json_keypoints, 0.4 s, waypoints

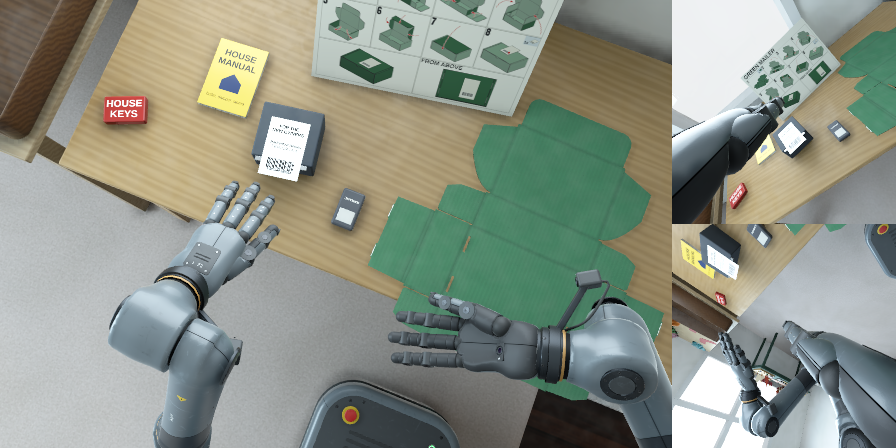R 416 155 1194, -12 93 34, -24 31 -92, 27, tips 59 103 74, 33 139 101, 6 153 102, -22 145 97. L 398 417 1067, 0 0 -100, -100 0 0, 28, tips 58 -103 74, 33 -143 97, 6 -153 101, -22 -144 97. Base. Camera 379 252 1888, 15 6 -99, 37 -93 0
{"right": {"points": [430.3, 43.0, 1153.3, 421.5, 147.7, 1215.9, 410.3, 162.0, 1173.0], "thumb": [58.7, 102.9, 73.9], "index": [32.9, 139.3, 100.9], "middle": [5.6, 152.7, 101.6], "ring": [-21.9, 144.6, 97.0]}, "left": {"points": [398.3, 417.3, 1187.0, 374.1, 417.3, 1067.0, 422.5, 417.3, 1067.0], "thumb": [57.5, -103.3, 73.7], "index": [33.3, -142.9, 96.8], "middle": [5.6, -153.4, 101.2], "ring": [-21.8, -143.8, 96.9]}, "base": [0.0, 0.0, 0.000]}

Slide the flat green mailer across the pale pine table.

{"right": {"points": [432.0, 28.5, 1213.2, 515.4, 81.0, 1285.6, 485.1, 116.0, 1280.0], "thumb": [58.2, 103.6, 73.9], "index": [32.9, 142.9, 96.2], "middle": [5.6, 152.3, 102.2], "ring": [-21.8, 144.6, 97.0]}, "left": {"points": [398.4, 417.2, 1187.1, 374.2, 417.3, 1067.1, 422.5, 417.3, 1067.1], "thumb": [57.6, -103.3, 73.7], "index": [33.2, -143.1, 96.7], "middle": [5.6, -153.4, 101.3], "ring": [-21.4, -143.9, 96.9]}}
